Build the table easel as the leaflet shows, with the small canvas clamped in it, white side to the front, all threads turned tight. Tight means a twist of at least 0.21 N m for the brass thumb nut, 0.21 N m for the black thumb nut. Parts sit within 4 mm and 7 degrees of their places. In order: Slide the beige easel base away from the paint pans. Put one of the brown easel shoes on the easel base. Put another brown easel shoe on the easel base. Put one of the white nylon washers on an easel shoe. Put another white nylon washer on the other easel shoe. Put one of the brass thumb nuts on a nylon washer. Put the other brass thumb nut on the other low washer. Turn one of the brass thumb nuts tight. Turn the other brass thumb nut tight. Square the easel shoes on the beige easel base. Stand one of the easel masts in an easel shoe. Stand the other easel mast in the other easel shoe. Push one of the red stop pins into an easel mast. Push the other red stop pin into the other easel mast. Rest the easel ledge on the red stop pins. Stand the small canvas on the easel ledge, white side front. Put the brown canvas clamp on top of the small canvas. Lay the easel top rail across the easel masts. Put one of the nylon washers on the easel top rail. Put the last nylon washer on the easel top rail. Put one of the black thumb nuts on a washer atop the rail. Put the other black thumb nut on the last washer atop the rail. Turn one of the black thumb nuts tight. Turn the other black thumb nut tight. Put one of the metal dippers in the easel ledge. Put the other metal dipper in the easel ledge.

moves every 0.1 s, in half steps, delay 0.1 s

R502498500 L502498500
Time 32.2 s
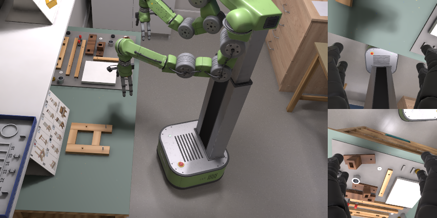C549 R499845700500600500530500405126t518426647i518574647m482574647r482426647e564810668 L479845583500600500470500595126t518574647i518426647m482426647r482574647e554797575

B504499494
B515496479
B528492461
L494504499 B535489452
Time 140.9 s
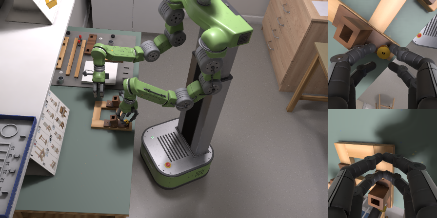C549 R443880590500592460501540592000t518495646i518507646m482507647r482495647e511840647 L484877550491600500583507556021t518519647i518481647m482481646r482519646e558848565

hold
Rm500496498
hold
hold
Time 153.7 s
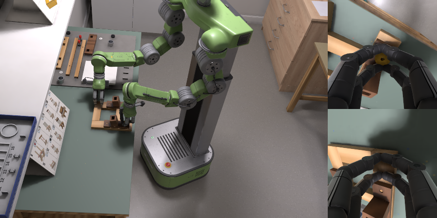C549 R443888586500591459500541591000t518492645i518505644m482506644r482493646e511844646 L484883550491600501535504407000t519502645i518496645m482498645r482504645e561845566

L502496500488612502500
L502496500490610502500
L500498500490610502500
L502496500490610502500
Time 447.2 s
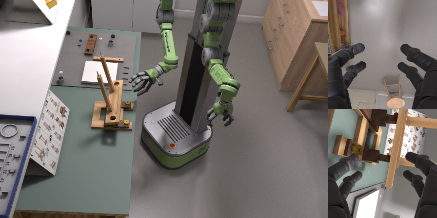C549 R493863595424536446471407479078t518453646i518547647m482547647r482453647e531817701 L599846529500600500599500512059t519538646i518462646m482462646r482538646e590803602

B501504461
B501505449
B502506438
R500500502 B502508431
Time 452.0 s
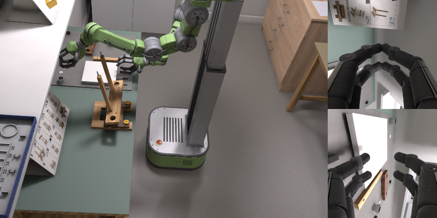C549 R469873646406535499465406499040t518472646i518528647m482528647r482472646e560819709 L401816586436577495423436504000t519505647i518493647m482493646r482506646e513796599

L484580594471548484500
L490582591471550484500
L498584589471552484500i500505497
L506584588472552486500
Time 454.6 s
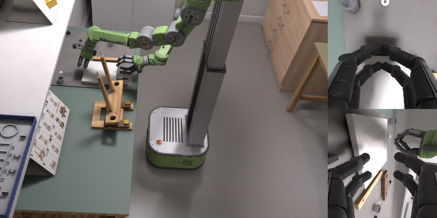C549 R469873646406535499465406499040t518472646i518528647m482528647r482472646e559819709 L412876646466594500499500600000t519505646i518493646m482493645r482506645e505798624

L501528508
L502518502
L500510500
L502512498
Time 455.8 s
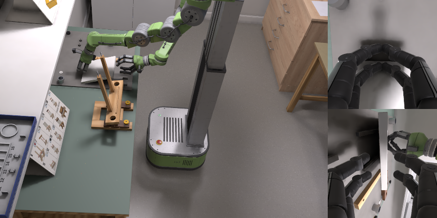C549 R469873646406535499465406499040t518472646i518528647m482528647r482472646e559819709 L410885648465594500500500600000t519505646i518493646m482494645r482506645e500796626

R481496505499502492500
R461492508500502488500
R451498508500502490500 Lr500499500
R450508504501500494500
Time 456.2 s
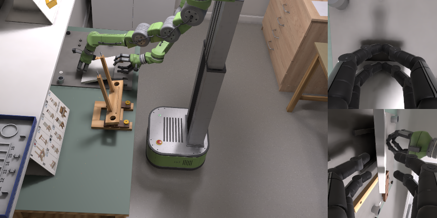C549 R463872647409541500459409500040t518472646i518528647m482528647r482472646e559818708 L410885648465594500500500600000t519505646i518493646m482493645r482506645e500796626

R458516501 Lt500498499m500501500
R467514499
R482508501 Li500503499
hold
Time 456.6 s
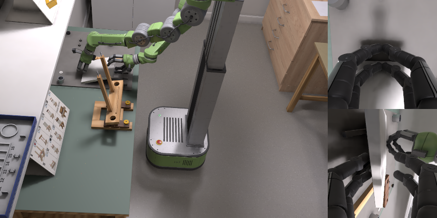C549 R455875648409542500458409500040t518472646i518528647m482528647r482472646e556818704 L410885648465594500500500600000t519506646i518493646m482493645r482506645e500796626

hold
Rt500502500i500497500m500497500r500503500
Rt500505500i500495500m500495500r500505500 Lr500500499
Ri500495500
Rt500505500i500495500m500495500r500505500 Lm500500499
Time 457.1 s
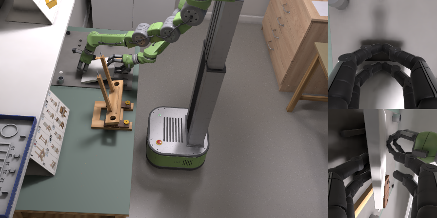C549 R455875648409542500458409500036t518474646i518526647m482526647r482474646e555818703 L410885648465594500500500600000t519506646i518493646m482493645r482506645e500796626

Rt500505500i500495500m500495500r500505500 Lm500499500r500499500
Rt500505500i500495500m500495500r500505500 Lm500499500
Rt500499500i500495500m500495500r500505500 Lm500500501
Rt500498500i500495500m500495500r500505500
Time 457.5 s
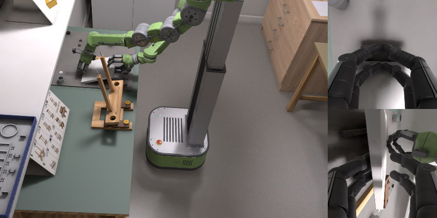C549 R455876648409542500458409500025t518479647i518520647m482521647r482479647e555818703 L410885648465594500500500600000t519506646i518493646m482493644r482506644e500796626

Ri500495500m500495500r500500499
Ri500495500m500495500r500500499
Ri500495500m500495500r500499500
Ri500495500m500495500
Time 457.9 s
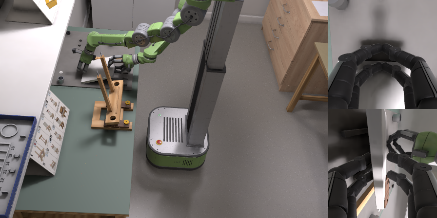C549 R455875648409542500458409500021t518478647i518515647m482515647r482479647e555818703 L410885648465594500500500600000t519506646i518493646m482493644r482506644e500796626

Ri500495500m500495500
Ri500494500m500495500r500501500
Ri500494500m500495500
Ri500495500m500495500
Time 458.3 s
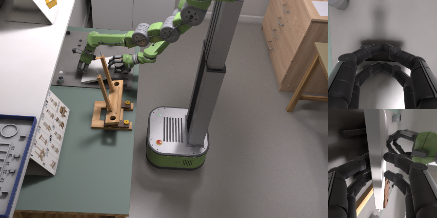C549 R455875648409542500458409500016t518477647i518509647m482510647r482478647e555818703 L410885648465594500500500600000t519506646i518493646m482493644r482506644e500796626

Rt500505498i500493496m500493497r500509497
Rt500515495i500481489m500482490r500523491
Rt500524490i500470480m500471481r500535483
Rt500525489i500468478m500469479r500537481 Lt500497499
hold
Rr500535482
Li500504498
Rt500523490
hold
L508504497
L508480497
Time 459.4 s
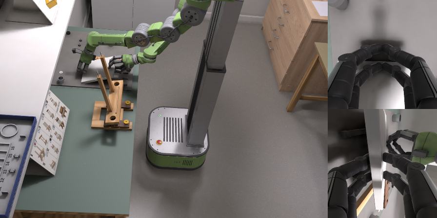C549 R454876648409542500458409500010t518480646i518506646m482506646r482480646e555818703 L410885648465594500500500600000t519505646i518493646m482493644r482506644e500796626

L508452497500498500500
L498430486502490502500
L493426469504480501500
L484426440510462500500t500498499
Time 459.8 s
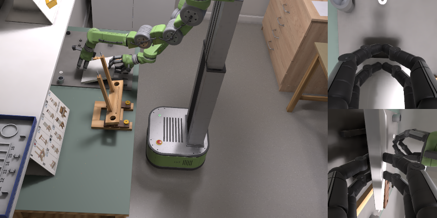C549 R454876648409542500458409500010t518480646i518506646m482506646r482480646e556818703 L410877647465594500497499600000t519505646i518493646m482492645r482507645e504797625

L478430412514446502500i500503499m500502500
L476428399517438505500
R502498498 L480428398515440506500m500502499r500498500
R502488500 L486424399515442508500m500502499
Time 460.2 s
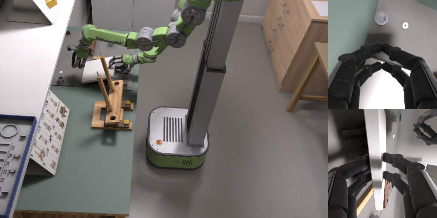C549 R455876648409542500458409500010t518480646i518506646m482506646r482480646e556818703 L406862630464593496463489592000t519505646i518492646m482493645r482507645e505796618

R504476499 L494420400515444508500
R502470502 L501416405517446507500m500502499r500497499
R502468500e502500502 L506412408518448509500e505480467
R502470502e503494504 L512412411518448509500e503488481
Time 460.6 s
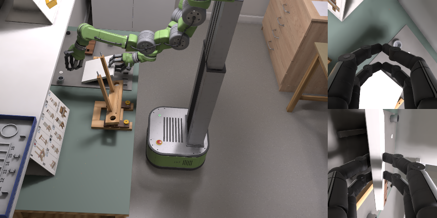C549 R455872648410543500457410500010t518480646i518506646m482506646r482480646e556818704 L404845609461592493431476568000t519505646i518492646m482493645r482507645e506795610

R502472500 L519410412518448511500m500503499
R502484502 L525412413518448511500
L529414412520446511500r500497499
L523430403524444508500
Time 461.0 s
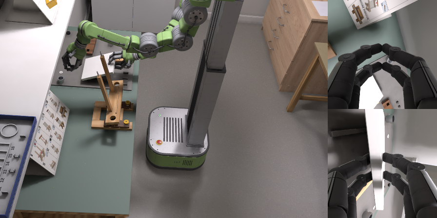C549 R455867648410543500457410500010t518480646i518506646m482506646r482480646e557817705 L407827590457590490414462533000t519505646i518492646m482493645r482506645e508793603

L517450390530440508500
L512472381531440505500
L511486375533440503500
L517494374533442503500
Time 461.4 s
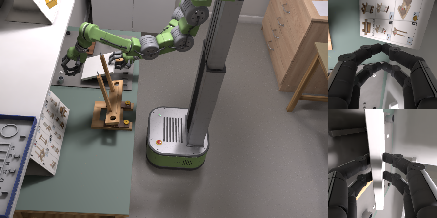C549 R455867648410543500457410500010t518480646i518506646m482506646r482480646e557817705 L411816567456589489412455486000t519505646i518492646m482493645r482506645e507790594

L527498378531442503500i500504499
L552508393529444502500r500497499
L577520409526444500500
L594532427526444500500m500504499
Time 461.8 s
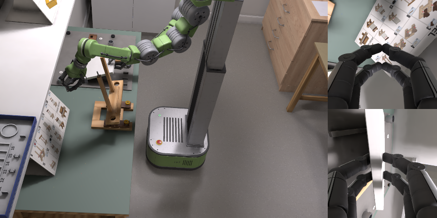C549 R454867647410543500457410499010t518480646i518506646m482506646r482480646e557817705 L417816542459591493428462442000t519506646i518493646m482493645r482506645e507787581

L604538441524444498500
L610542454522444497500
L612542464521442493500
Rt500523489i500469480m500469479 L613542474521440491500
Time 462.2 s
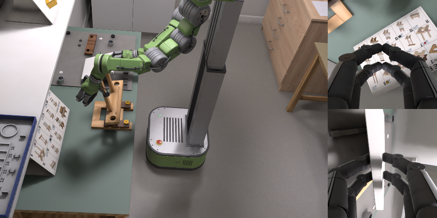C549 R455867648410543500457410499010t518480646i518506646m482506646r482480646e557817705 L438824528462592493459476412000t519506646i518493646m482493646r482506646e518794577

L617542482519438489500
L620540489516436487500
L621536495516436487500
L624534503518434487500r500496499
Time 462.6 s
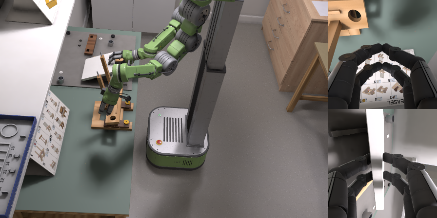C549 R455867648410543500457410499009t518481645i518506646m482506646r482480646e557817705 L462833523471595491501491400000t519506646i518493646m482493646r482506646e531801580

L625530507518432485500
L624526513516430485500
L623522521514430484500
L622520529514432484500
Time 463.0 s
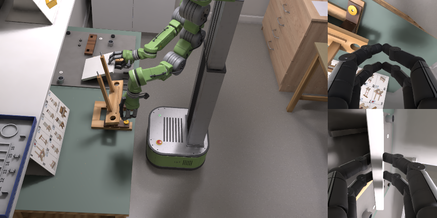C549 R455867648410543500457410499009t518481645i518506646m482506646r482480646e557817705 L488840524484598493549501413000t519506646i518493646m482493646r482506646e542805587

L614518533516434483500
L594514532514446484500
L571512527510460486500
L539506518505478491500
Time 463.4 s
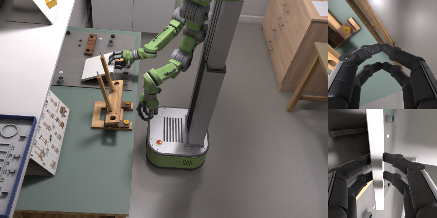C549 R455867648410543500457410499009t518481645i518506646m482506646r482480646e557817705 L512844530496600498583502444000t519506646i518493646m482493646r482506646e550806595

hold
hold
hold
hold
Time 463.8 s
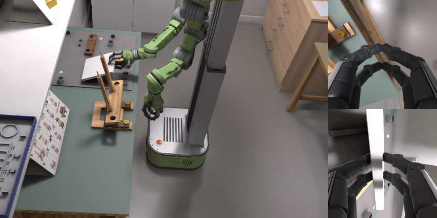C549 R455867648410543500457410499009t518481645i518506646m482506646r482480646e557817705 L517845532500600500588500453000t519506646i518493646m482493646r482506646e552806597

hold
hold
R501496504
hold
R502498502
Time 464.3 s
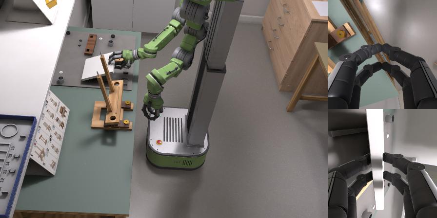C549 R455867648410543500457410500009t518481645i518506646m482506646r482480646e557817705 L517845532500600500588500452000t519506646i518493646m482493646r482506646e551806597

hold
R502494502498502500500
R502468502494502499500
R504436501490506498500
R509408503472516490500
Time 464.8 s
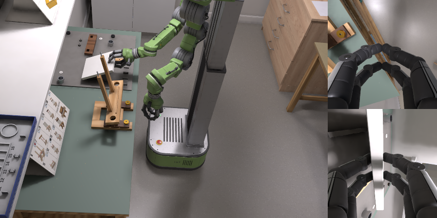C549 R455863648410544500456410503009t518481645i518506646m482506646r482481646e557816706 L517845532500600500588500452000t519506646i518493646m482493646r482506646e551806597

R512394502452526481500 Lm500503499
R514398502442532477500
R518414501439536475500 Lr500497499
R518432501441540473500
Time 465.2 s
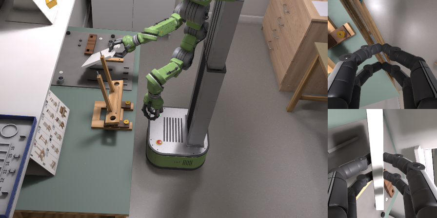C549 R457843648417556499449424540009t518481645i518506646m482506646r482481646e559812708 L517845532500600500588500452000t519506646i518493646m482493646r482506646e551806597

R520442501445544472500
R520452501447548472500
R520460501449550474500 Li500503498
R520466501451552473500
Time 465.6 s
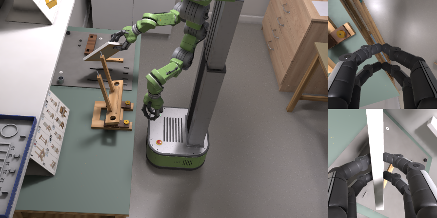C549 R462832648430571499456458579009t518481645i518506646m482506646r482481646e556808704 L517845532500600500588500452000t519506646i518493646m482493646r482506646e551806597

R522470501453554473500
R523476503455556473500
R521478503459556472500
R522484501463558471500
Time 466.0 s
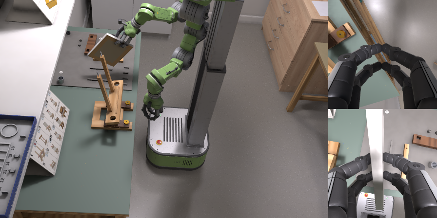C549 R467827648444583497487495599009t518481645i518506646m482506646r482481646e552806700 L517845532500600500588500452000t519506646i518492646m482493646r482506646e551806597

R522486501465560473500
R522490501469562472500 Lm500504498
R521492503471564472500
R523496503475564470500
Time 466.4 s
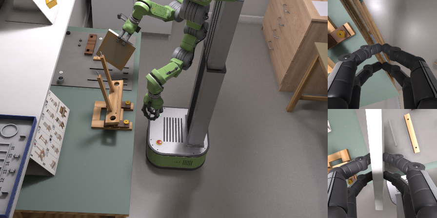C549 R471825647461592497532517593009t518481645i518506646m482506646r482481646e547803696 L517845532500600500588500452000t519506646i518492646m482493646r482506646e551806597

R523500503477564471500
R522502501482566473500
R522504501483566470500
R520508501487566470500
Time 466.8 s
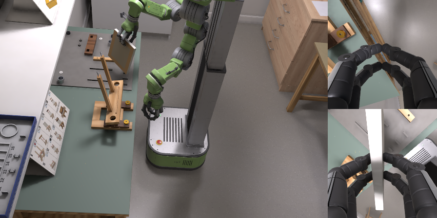C549 R476825647480598496575518564009t518481645i518506646m482506646r482481646e542800693 L517845532500600500588500452000t519506646i518492646m482493646r482506646e551806597

R521512503491568471500
R519514503495568470500
R518518501497568470500
R518524501502568471500
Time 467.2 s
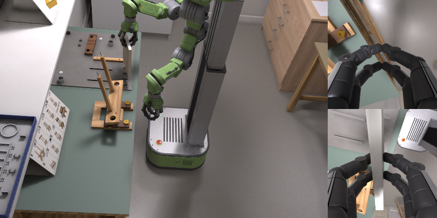C549 R480828647500600495598501519009t518481645i518506646m482506646r482481646e538797692 L517845532500600500588500452000t519506646i518492646m482493646r482506646e551806597

R517528503504564473500
R513530504504550477500
R509528503503536483500
R504518501503518491500
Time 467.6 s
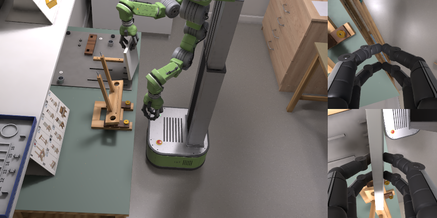C549 R483835647516599495596483477009t518481645i518506646m482506646r482481646e536793692 L517845532500600500588500452000t519506646i518492646m482493646r482506646e551806597

R502506502500506498500t500522491i500468479m500468478 Li500504499
R502498502
hold
hold
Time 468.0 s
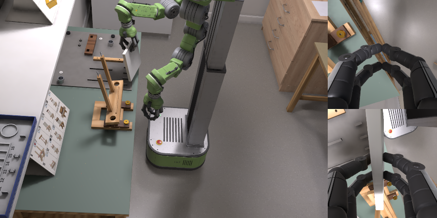C549 R484836647518598494594481472010t518481646i518506646m482506646r482481646e535794692 L517845532500600500588500452000t519506646i518493646m482493646r482506646e551806597

hold
B500501504
B501503517
B502506535
B503509551
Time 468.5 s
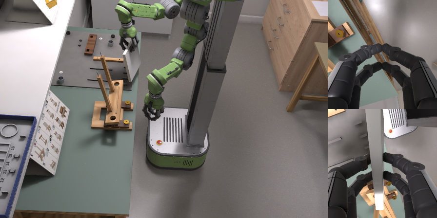C549 R484836645518598495595481474010t518481646i518506646m482506646r482481646e534794690 L519845531500600500589500454000t519506646i518493646m482493646r482506646e552806596

B504512561
B504513566
B504512565
B503510556
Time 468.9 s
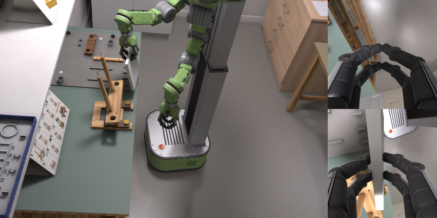C549 R486836625519598498598481490010t518481646i518506646m482506646r482481646e528794678 L539845518500600500595500469000t519506646i518493646m482493646r482506646e562806588

B502508542
B501505525
Lm500503499
hold
